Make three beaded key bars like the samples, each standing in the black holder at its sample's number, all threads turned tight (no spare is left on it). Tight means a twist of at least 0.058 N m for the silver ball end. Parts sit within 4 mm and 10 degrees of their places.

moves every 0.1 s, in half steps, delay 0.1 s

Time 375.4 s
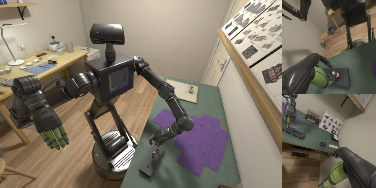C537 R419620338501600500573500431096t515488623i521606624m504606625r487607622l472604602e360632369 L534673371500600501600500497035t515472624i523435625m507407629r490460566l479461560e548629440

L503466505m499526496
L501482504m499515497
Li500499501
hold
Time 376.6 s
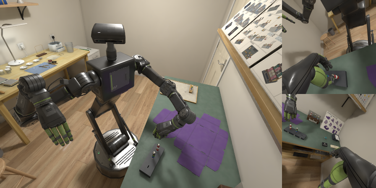C537 R424621349501600500573500432096t515488623i521606624m504606625r487607622l472604602e365632382 L538668382500600501600500497022t515471624i523434626m506434625r490460566l479461560e554628455

B485533499
B492517499
hold
hold
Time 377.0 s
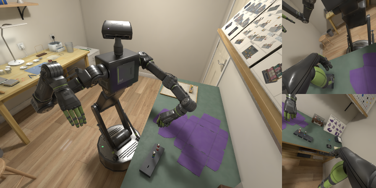C537 R429619365500600499573499432096t515488623i521606624m504606625r487607622l472604602e368632393 L543668397500600500600500497022t515471624i523434626m506434625r490460566l479461560e556627463

hold
hold
hold
hold
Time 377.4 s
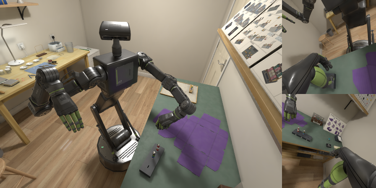C537 R427621361501600500573500431096t515488623i521606624m504606625r487607622l472604602e368632392 L542668394500600501600500497022t515471624i523434626m506434625r490460566l479461560e556627463

hold
hold
hold
L506486511500492500500
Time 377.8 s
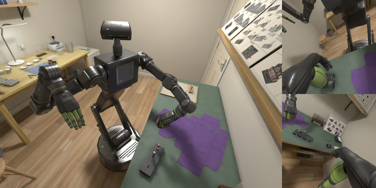C537 R428620362501600500573500431096t515488623i521606624m504606625r487607622l472604602e368632392 L542668395500600501600500497022t515471624i523434626m506434625r490460566l479461560e556627463

L514474528498482500500e538502541
L530484552498462500500e564514582
L539502574498444500500e573532614
L543512585500434502500e561548630
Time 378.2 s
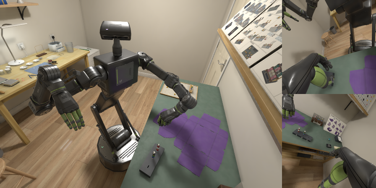C537 R428620362501600500573500431096t515488623i521606624m504606625r487607622l472604602e368632392 L547666402501600500599499517022t515471624i523434626m506434625r490460566l479461560e568631479

L543512583500432502500e545544631
L541512581500434502500
L541510581500434500500
L543510581500434500500
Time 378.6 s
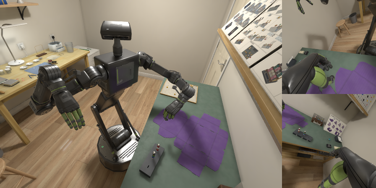C537 R428620362501600500573500431096t515488623i521606624m504606625r487607622l472604602e368632392 L557669421500600500575500566022t515471624i523434626m506434625r490460566l479461560e576638507

L543510581500434500500
L543512583500434500500
L543512583500434500500
L543512581498434500500
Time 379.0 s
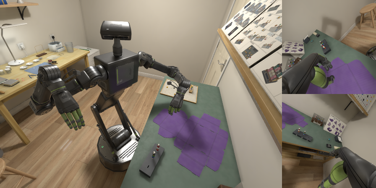C537 R428620362501600500573500431096t515488623i521606624m504606625r487607622l472604602e368632392 L567672438500600500534500594022t515471624i523434626m506434625r490460566l479461560e576637534

L543512581498432500500
L543510581500434502500
L544510579500434502500
L544512579500434500500
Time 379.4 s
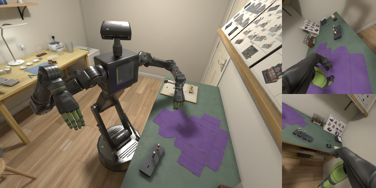C537 R428620362501600500573500431096t515488623i521606624m504606625r487607622l472604602e368632392 L576674455500600500486500599022t515471624i523434626m506434625r490460566l479461560e570630555

L544512579500432500500
L546512580500432500500
L544512579500434500500
L544510579500434500500
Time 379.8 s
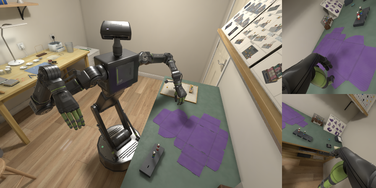C537 R428620362501600500573500431096t515488623i521606624m504606625r487607622l472604602e368632392 L585677470500600500445500584022t515471624i523434626m506434625r490460566l479461560e564618568

L544510579500434500500
L544512577500434500500
L546512578500432500500
L546512580500432500500
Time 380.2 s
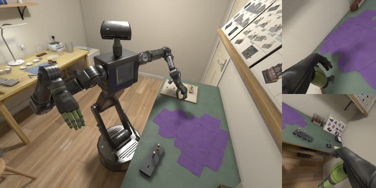C537 R428620362501600500573500431096t515488623i521606624m504606625r487607622l472604602e368632392 L594679487500600500412500548022t515471624i523434626m506434625r490460566l479461560e561609573

L544512579500434500500
L544512579500434500500
L546512580500432500500
L544512579500432500500
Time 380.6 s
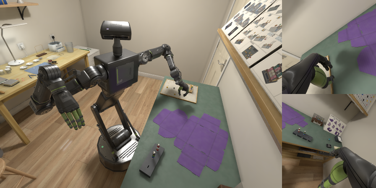C537 R428620362501600500573500431096t515488623i521606624m504606625r487607622l472604602e368632392 L605683507500600500400500494022t515471624i523434626m506434625r490460566l479461560e559606574

L544512579500432500500
L544512577500434500500
L544512577500434500500
L544512577500434500500
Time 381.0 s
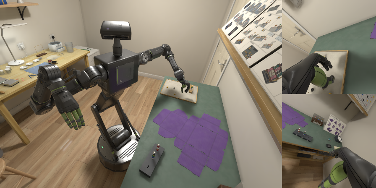C537 R428620362501600500573500431096t515488623i521606624m504606625r487607622l472604602e368632392 L614686524500600499415499447022t515471624i523434626m506434625r490460566l479461560e560607574

L544510577500436500500
L541510573502438500500
L537510565502444498500
L528508549500458498500
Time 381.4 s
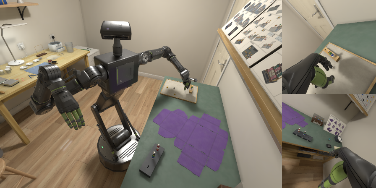C537 R428620362501600500573500431096t515488623i521606624m504606625r487607622l472604602e368632392 L623688540500600500448500415022t515471624i523434626m506434625r490460566l479461560e562613572

L518502531500474500500
L509500516502486500500
hold
hold
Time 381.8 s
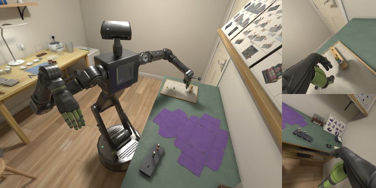C537 R428620362501600500573500431096t515488623i521606624m504606625r487607622l472604602e368632392 L626689544500600500459500409022t515471624i523434626m506434625r490460566l479461560e563615571

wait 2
L500498500
hold
L500496498
L501496496
hold
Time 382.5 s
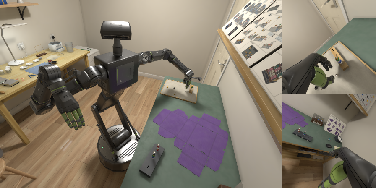C537 R428620362500600500573500431096t515488623i521606624m504606625r487607622l472604602e368632392 L626689544500600500459500409022t515471624i523434626m506434625r490460566l479461560e563616570

hold
hold
L498520500
L498542498
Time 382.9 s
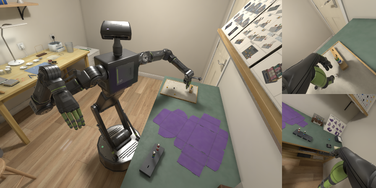C537 R428620362500600500573500431096t515488623i521606624m504606625r487607622l472604602e368632392 L626690543500600500459500409022t515471624i523434626m506434625r490460566l479461560e563616570

L498550498
L500544498
L500532500
L498522500
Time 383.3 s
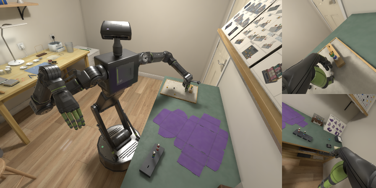C537 R428620362500600500573500431096t515488623i521606624m504606625r487607622l472604602e368632392 L626700543500600500459500409022t515471624i523434626m506434625r490460566l479461560e564621568

L498510500
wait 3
Lt500501501
Li501501499
L500502500
L500504500
